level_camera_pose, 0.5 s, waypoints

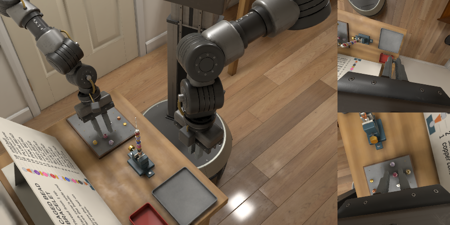R -212 994 726, 25 91 -32, -79 0 -61, 25. L 63 768 500, 0 100 0, 67 1 -74, 11. Base. Camera 1045, 0 78 63, 100 0 0
R447748431525591468421500439025 L516692375500600500567501426011 B500500500

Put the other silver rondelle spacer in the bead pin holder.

R471715414 L516692375500600500567501426000
